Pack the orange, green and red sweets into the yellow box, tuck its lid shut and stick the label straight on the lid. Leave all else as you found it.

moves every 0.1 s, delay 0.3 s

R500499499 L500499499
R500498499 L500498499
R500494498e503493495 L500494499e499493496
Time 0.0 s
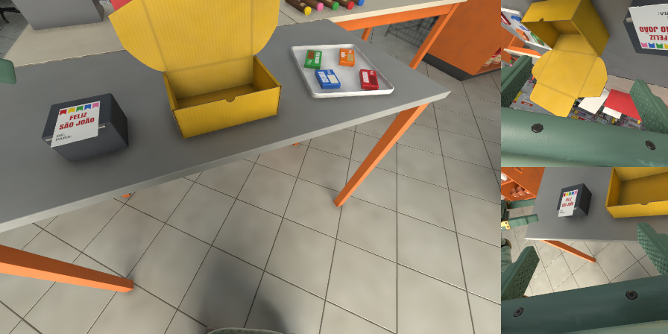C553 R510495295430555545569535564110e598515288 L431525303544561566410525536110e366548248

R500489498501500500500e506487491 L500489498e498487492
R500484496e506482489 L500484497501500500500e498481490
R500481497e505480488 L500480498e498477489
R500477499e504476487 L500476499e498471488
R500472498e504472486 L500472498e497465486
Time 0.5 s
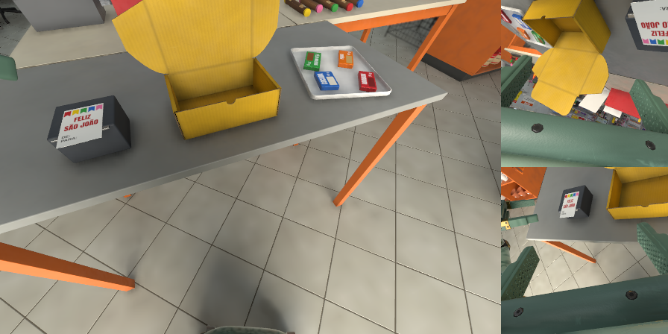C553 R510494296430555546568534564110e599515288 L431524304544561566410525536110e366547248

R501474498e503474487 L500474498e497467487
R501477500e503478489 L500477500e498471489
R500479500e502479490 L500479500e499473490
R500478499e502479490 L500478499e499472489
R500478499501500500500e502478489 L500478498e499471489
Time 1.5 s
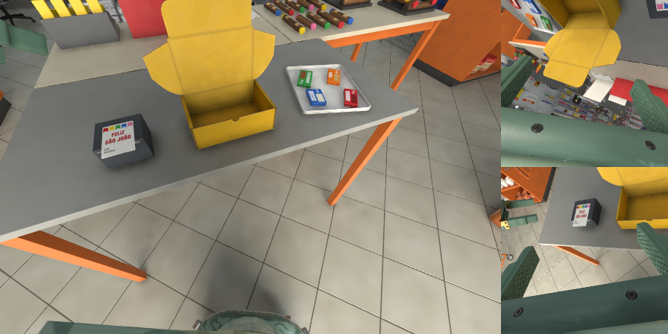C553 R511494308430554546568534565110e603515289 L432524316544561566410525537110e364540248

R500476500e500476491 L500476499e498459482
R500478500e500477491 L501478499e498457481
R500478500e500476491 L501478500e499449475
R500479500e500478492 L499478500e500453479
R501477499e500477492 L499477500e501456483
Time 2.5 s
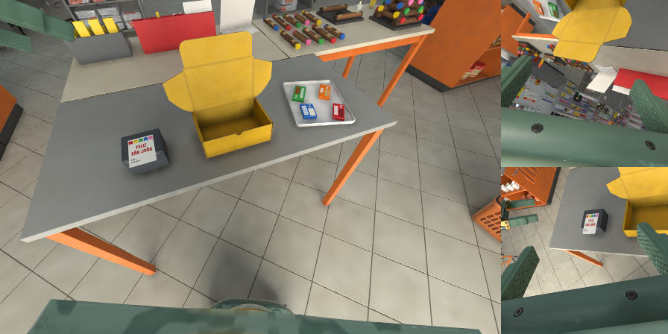C553 R512495320430554546568534564110e604515290 L433525328544561566410525536110e364521241

R500479500e500476493 L500478500e502466495
R500483500e502479493 L500483500e502471496
R501487500e502484495 L500487501500500500500e501477497
R500492501e501490497 L500492501e502484498
R500497501 Le502492499
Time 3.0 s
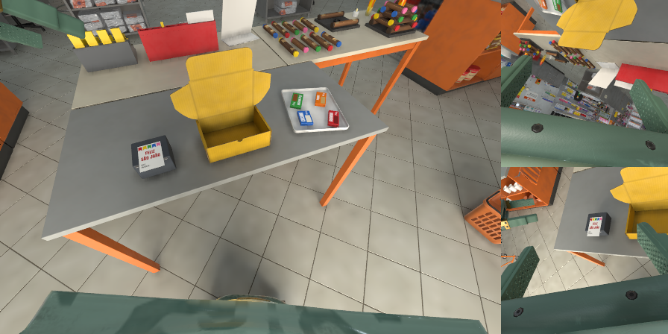C553 R512496325430555545568535564110e604515291 L433526333544560567410525536110e366514242

hold
L500498499500500500500
hold
hold
hold
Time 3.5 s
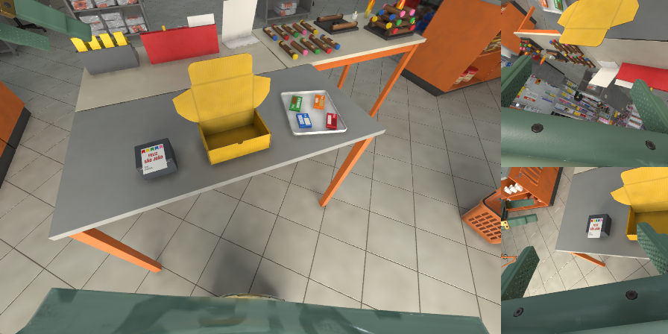C553 R512498327430555545568535564110e605515291 L433527334544561566410525536110e366511242

B502499503
B506496509
B510494516
B514491521
L501500501 B518489527
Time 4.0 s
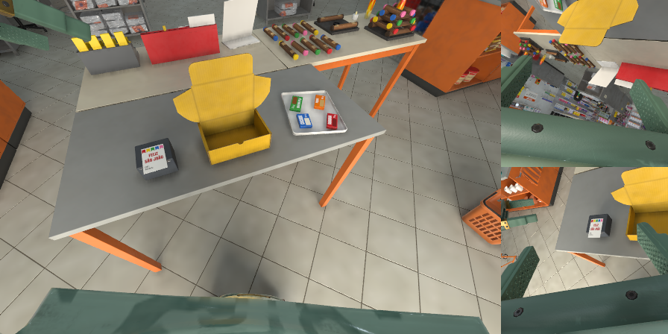C553 R512497326430555545568535564110e605514290 L433527334544561566410525536110e366511242

B522487532
B525486537
B527485541
B529484544
B531483545
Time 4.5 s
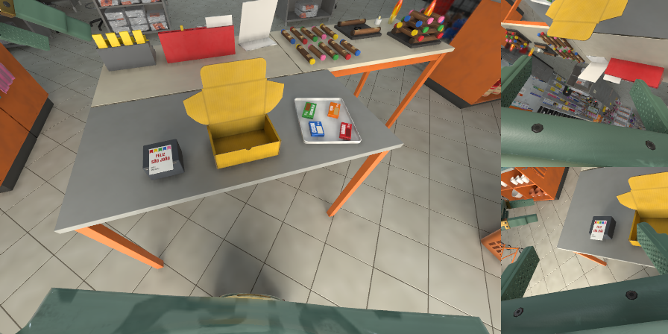C553 R512497326430555545568535564110e605514288 L433527334544561566410525536110e366511243

B531482547
B531482547
B531482546
B530483544
B528484542
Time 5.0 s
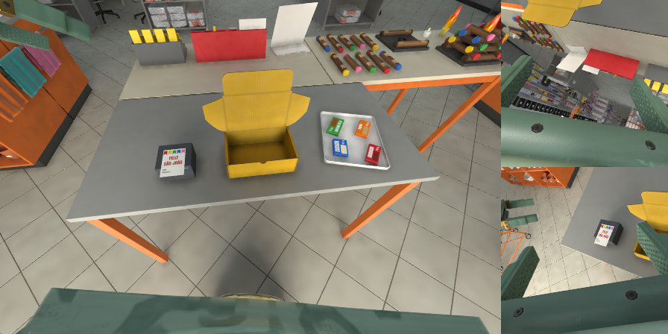C553 R512497326430555545568535564110e605514287 L433527334544561566410525536110e366511243

B526485539
B523487534
B520489529
B516491524
B512493518
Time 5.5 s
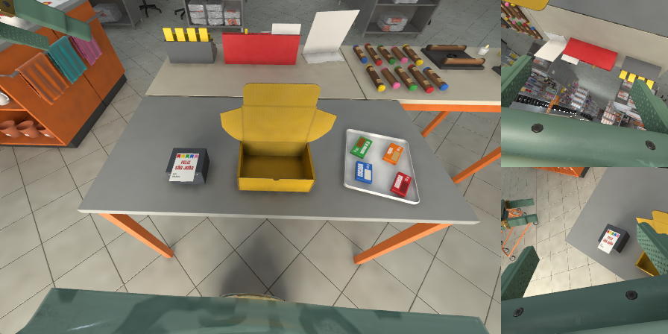C553 R512497326430555545568535564110e605514288 L433527334544561566410525536110e366511242

B507495512
hold
hold
hold
hold
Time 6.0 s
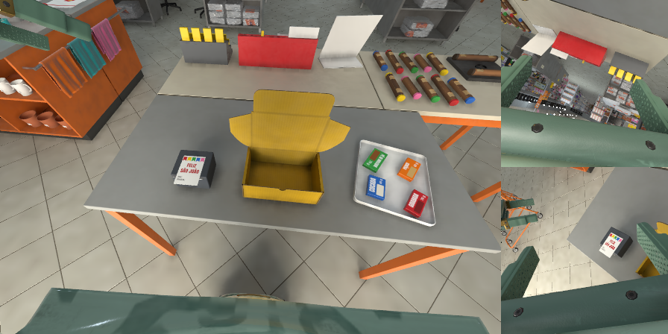C553 R512497326430555545568535564110e605514290 L433527334544561566410525536110e366511242

hold
hold
hold
hold
R513511501502497495460 L492504493493495508460
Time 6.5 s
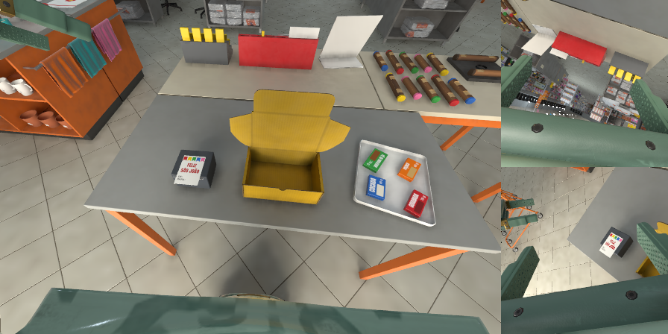C553 R512497326430555545568535564110e605514291 L433527334544561566410525536110e366511242

R528523502505494491460 L483511485485490515460
R543535503507491488462 L475521470477486518460
R549543504508488488500 L468531457472485516466
R549548505507486490500 L465537452473488506500
R547549505506485493500 L469538454477492494500
R544549505505485499500 L483538463482496482500
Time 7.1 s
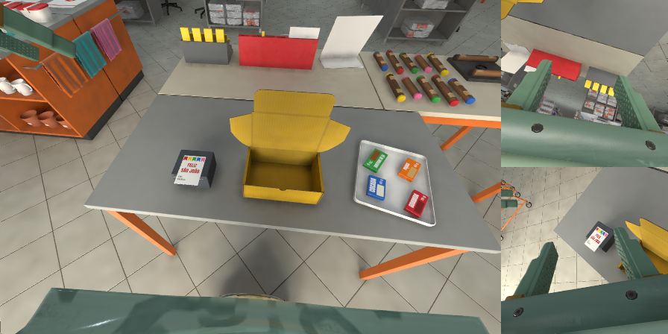C553 R522506327432559544566523571064e612519286 L427532328525578557403515521068e371498238

R543549505504486504500 L498539473485500474500
R543550506504489509500 L515542487487504466500
R541549508505492514500 L528544499487506461500
R538549511505497520500 L537543512488506460500
R536549513504502524500 L543540523490505461500
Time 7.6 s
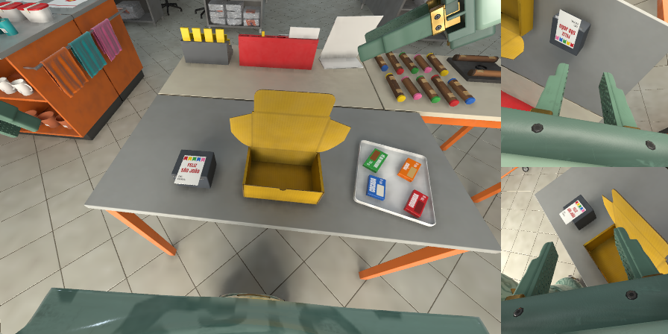C553 R547531330426559532547511588064e629537268 L415551308534590527406534503036e368507227

R536548516504510526500 L548536530493502464500
R536546519504517527500 L549532533495498468500
R537545521502524526500 L549530535498493470500
R540545522499531525500 L548528538500487470500
R544544522496537523500 L546527541500478472500
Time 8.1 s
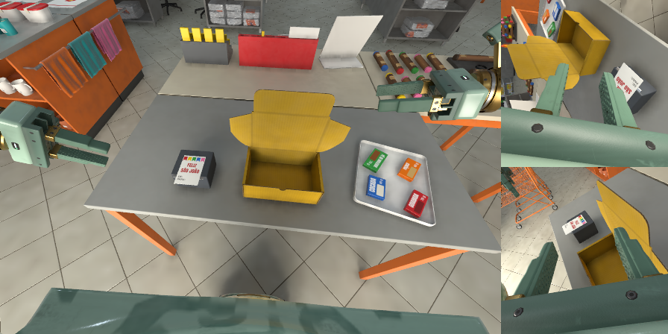C553 R567556336410526536541518589064e636552247 L434573315586550507450587498036e363531244

R547543520492541520500 L543525541499471475500
R547540516489540515500 L535521536496468481500
R545536513487538511500 L527517529493468487500
R542533512486535508500 L517514523489471494500
R540531511485532506500 L509513518486474498500
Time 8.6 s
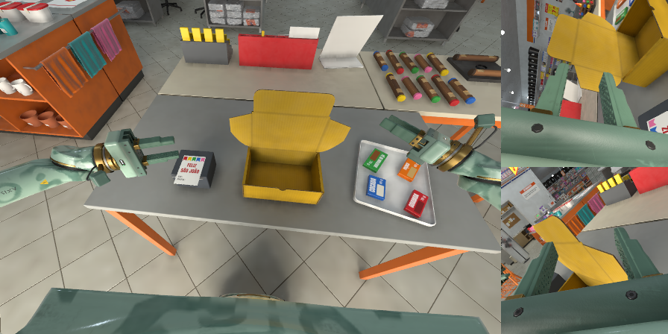C553 R589579348441495581571543555064e630572232 L459588335595502532501599490036e372561260

R539530510483529504500e495507508 L504511514483477501500
R539531510480527501500e501499517 L502510511481480503500
R542533510475525498500e507489527 L501507509480484503500
R544534509471522496500e508483535 L500506507479486503500
R546533505469517495500e507481539 L499506505477489505500
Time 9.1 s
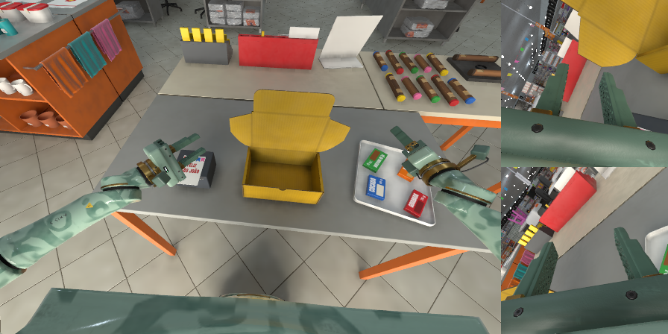C553 R610596354492512599580559499064e623582228 L468596346572502570520595477036e384585251

R546532502466512494500e502483540 L498506503474492506500
R545531499463507495500 L496507500472495506500
R541528497462503497500 L493507497471497506500
R532521495468500499500 L492508495472500506500
R523513494476499500500 L492506494472502506500
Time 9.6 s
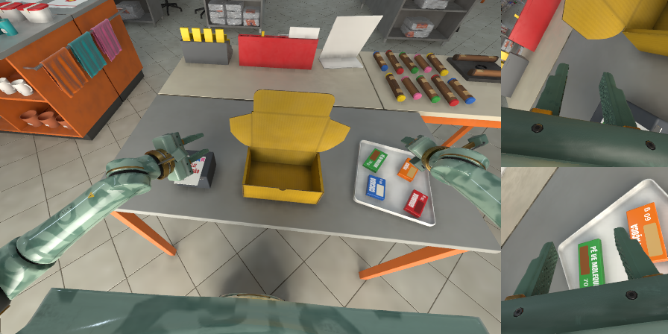C553 R636616357532560574572535440064e626575245 L468601350550540577523579444036e391590256

R512506496486499500500 L493503492473504504500
L494498491473506502500
L495495490473508499500
L495492490474509498500
L494495490477509498500
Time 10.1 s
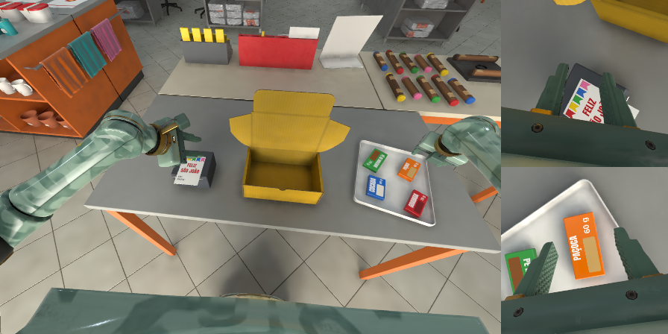C553 R652626355534587536572500431064e621570264 L465604347544576547517545412036e389579273

L494499491481507498500
R500500499 L496501494488504499500
hold
hold
hold
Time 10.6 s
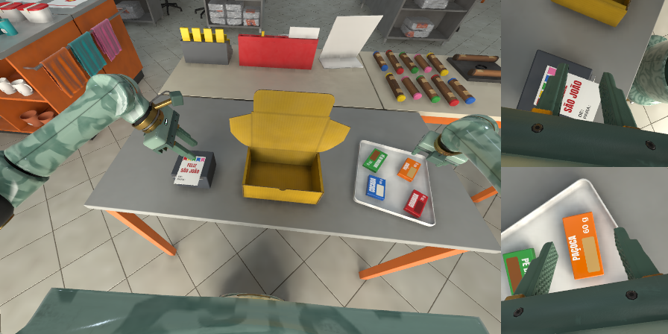C553 R651626355535587536572500431064e621570264 L462602342550587505504504400036e391569284

hold
hold
R499511504500500500503
R498524508
R497532508
R498532505
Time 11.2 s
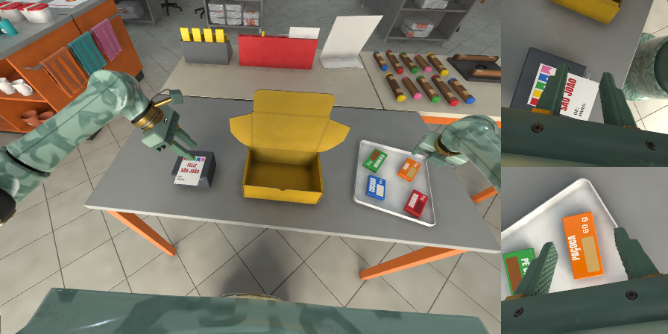C553 R652626355535587536572500431064e621570264 L461602342550587501502500400036e391569285

R499527501
R499521500
R499512499
hold
hold
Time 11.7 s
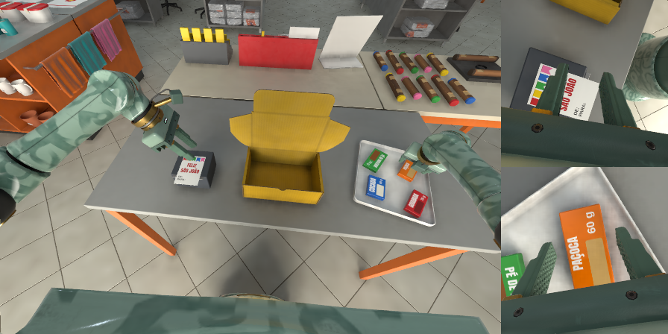C553 R651641358535587536572500430067e613574271 L462602342550587501502500400036e391569285

R501499499500500500478
hold
R500500500
hold
hold
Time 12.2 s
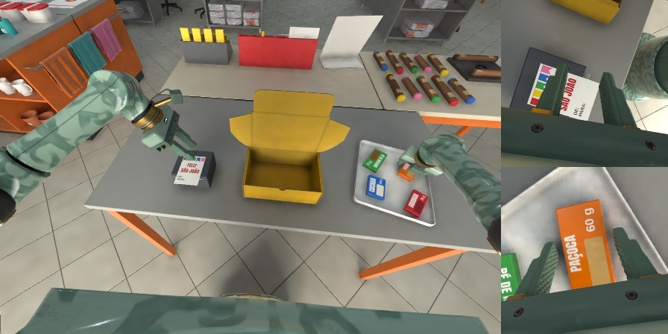C553 R651643358535587536572500431049e612575272 L461602342550587501502500400036e391569285

hold
R498485499500499500500
R494470499500498500500
R483465497501496500500
R470470494500494500500
R458476491500493500500
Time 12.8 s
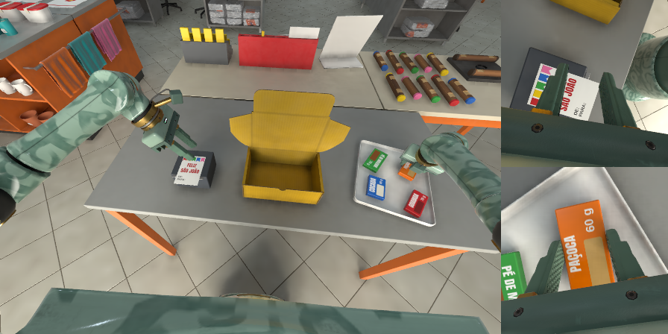C553 R650642358534587536572500431048e613575271 L461602342550587501502500400036e391569285

R451481490500492500500
R447487489500492501500
R446489489500492501500
R445491489500492501500
R445492489500492500500
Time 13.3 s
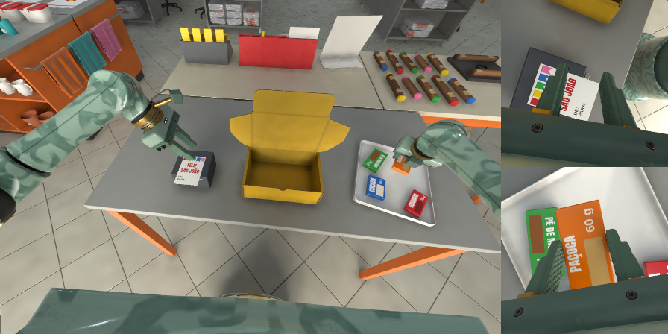C553 R631627354531586540580500440048e620574261 L462602342550587501502500400036e391569285

R444493489500492500500
R444493490500493501500
R444493490500493501500
R444493491500493500500
R445494493500493500500
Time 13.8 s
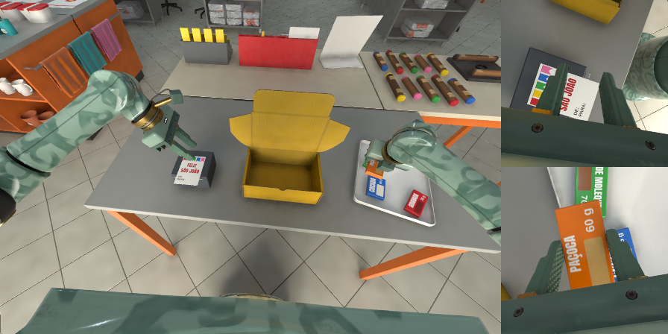C553 R603623349525586544588500452048e620576258 L462602342550587501502500400036e391569285

R444495494500492501500e476516514
R443495497499492501500
R444496500500493500500
R444496503500493500500
R445497504500493500500
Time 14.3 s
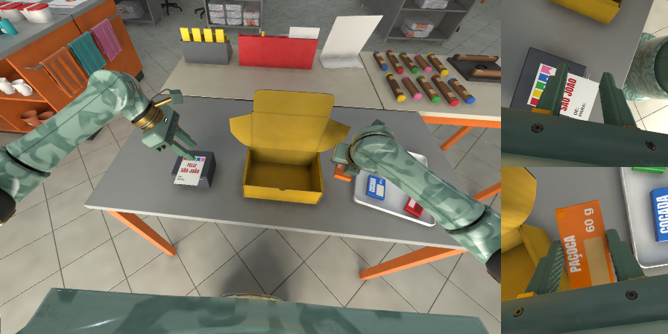C553 R574620345518587547593500464048e611583263 L462602342550587501502500400036e391569285

R445497506500493500500
R445498508500492500500
R445498511500492501500
R447498514500493501500
R453499515500494500500
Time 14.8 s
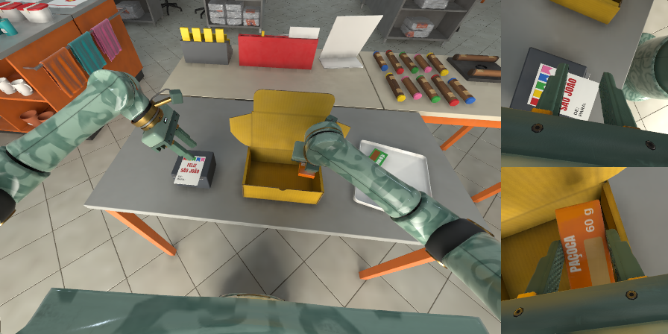C553 R548619347513587548597499475048e594588274 L462602342550587501502500400036e391569285

R461499515501494500500
R477498510
hold
R500500500500500501500
R501500499
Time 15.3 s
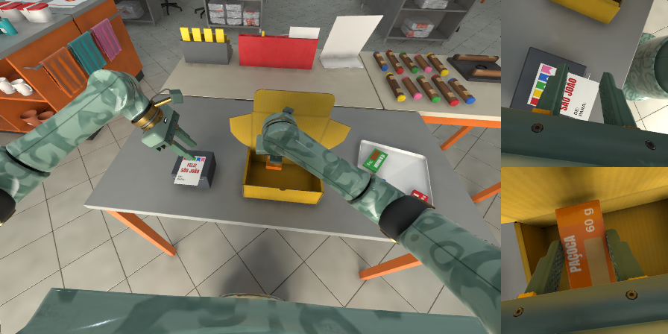C553 R523619355507587549599499487048e575586285 L462602342550587501502500400036e391569285

R501503499
R502517497
R503533495
R502545495
R501548497
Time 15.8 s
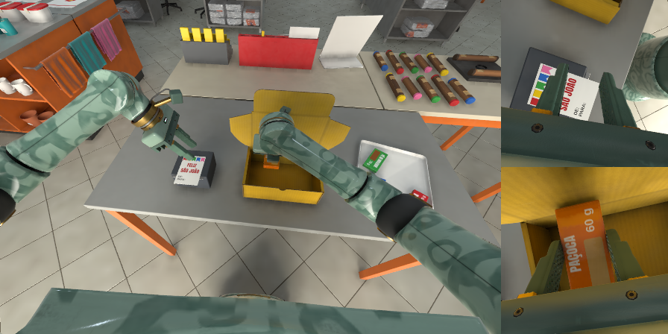C553 R521619356506586550599500488048e574585286 L462602342550587501502500400036e391569285

R500540499
R500529499
R500515499 L500499499
R500504499500499500511
R500499500
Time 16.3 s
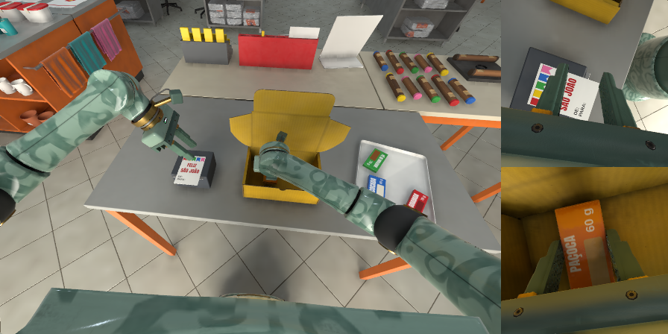C553 R521641355507587550599500487048e574590281 L462602342550587501502500400036e391569285

R500499500500500500500
hold
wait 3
R501482500
R503464499500501500500
R510458499500503500500
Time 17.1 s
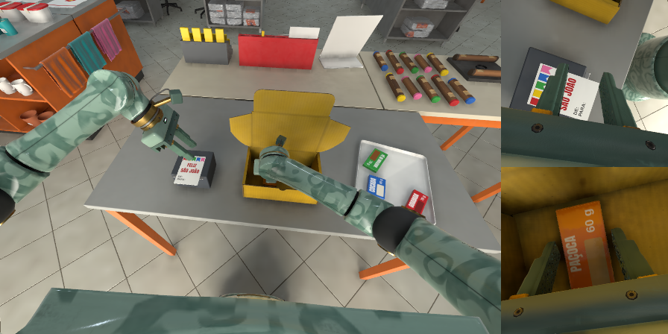C553 R521643355506587550599500488059e573590281 L461602342550587501502500400036e391569285

R519464497500505500500
R534471496500508500500
R548477494500510500500e527501489
R556484493500510500500
R559489492500510499500
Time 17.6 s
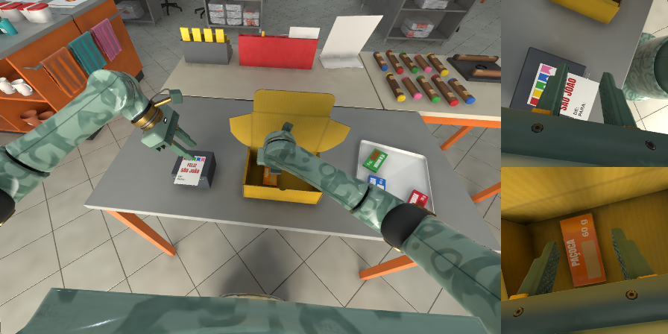C553 R524630354507587550599500485059e577588282 L462602342550587501502500400036e391569285

R559494492499510499500
R559497493499509499511
R559500494500509500500
R559500495500509500500
R559502499500510500500
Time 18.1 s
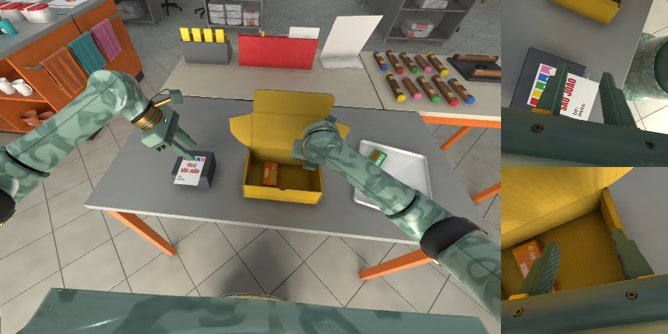C553 R552621350516586548595500468059e594588274 L461602342550587501502500400036e391569285

R558503504500510499500
R556504511500509499500
R554504517500509500500
R552504523500509500500
R550504527500509499500
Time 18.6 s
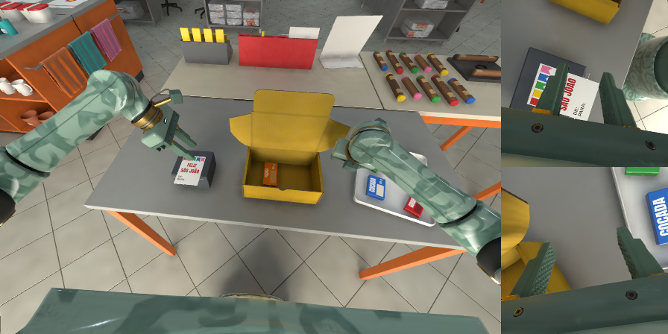C553 R583622349524587544588500452070e610582265 L461602342550587501502500400036e391569285

R549505529500509499500
R547505530500509500500
R542504528500508500500
R535503524500507499500
R521502515
